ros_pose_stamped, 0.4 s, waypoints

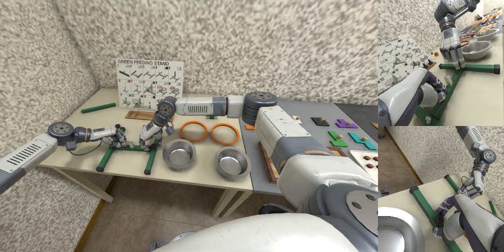R 522 8 891, 1 -3 -100, 3 100 -3, 37, tips 15 21 124, 24 73 125, 6 73 125, -10 40 66, -22 39 59. L 581 146 888, -16 -38 -91, -38 88 -29, 0, tips 15 -44 123, 24 -50 125, 6 -50 123, -10 -43 56, -22 -42 51. Base. Head -20 46. Camera 123 -28 1404, 65 -23 -72, -34 -94 0
right_pose: {position: {x: 0.5223, y: 0.0078, z: 0.8912}, orientation: {x: 0.014, y: 1.000, z: -0.016, w: 0.004}}
right_gripper: {position: 0.0374}
right_thumb: {thumb_x: 0.0152, thumb_y: 0.0206, thumb_z: 0.1244}
right_index: {index_x: 0.0238, index_y: 0.0730, index_z: 0.1254}
right_middle: {middle_x: 0.0063, middle_y: 0.0729, middle_z: 0.1253}
right_ring: {ring_x: -0.0097, ring_y: 0.0404, ring_z: 0.0661}
right_little: {little_x: -0.0216, little_y: 0.0392, little_z: 0.0593}
left_pose: {position: {x: 0.5806, y: 0.1457, z: 0.8876}, orientation: {x: 0.179, y: -0.961, z: 0.174, w: 0.118}}
left_gripper: {position: 0.0000}
left_thumb: {thumb_x: 0.0154, thumb_y: -0.0441, thumb_z: 0.1232}
left_index: {index_x: 0.0243, index_y: -0.0502, index_z: 0.1254}
left_middle: {middle_x: 0.0064, middle_y: -0.0503, middle_z: 0.1234}
left_ring: {ring_x: -0.0098, ring_y: -0.0430, ring_z: 0.0563}
left_little: {little_x: -0.0220, little_y: -0.0417, little_z: 0.0513}
base: {forward: 0.0000, left: 0.0000, turn_left: 0.000}
head: {pan: -0.346, tilt: 0.806}

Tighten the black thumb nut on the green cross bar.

right_pose: {position: {x: 0.5236, y: 0.0086, z: 0.8893}, orientation: {x: -0.380, y: 0.925, z: -0.014, w: -0.001}}
right_gripper: {position: 0.0347}
right_thumb: {thumb_x: 0.0153, thumb_y: 0.0231, thumb_z: 0.1244}
right_index: {index_x: 0.0238, index_y: 0.0705, index_z: 0.1254}
right_middle: {middle_x: 0.0063, middle_y: 0.0704, middle_z: 0.1254}
right_ring: {ring_x: -0.0097, ring_y: 0.0404, ring_z: 0.0658}
right_little: {little_x: -0.0216, little_y: 0.0391, little_z: 0.0594}
left_pose: {position: {x: 0.5801, y: 0.1478, z: 0.8776}, orientation: {x: 0.185, y: -0.960, z: 0.171, w: 0.123}}
left_gripper: {position: 0.0003}
left_thumb: {thumb_x: 0.0159, thumb_y: -0.0528, thumb_z: 0.1199}
left_index: {index_x: 0.0217, index_y: -0.0444, index_z: 0.1226}
left_middle: {middle_x: 0.0059, middle_y: -0.0460, middle_z: 0.1225}
left_ring: {ring_x: -0.0099, ring_y: -0.0431, ring_z: 0.0560}
left_little: {little_x: -0.0217, little_y: -0.0417, little_z: 0.0512}
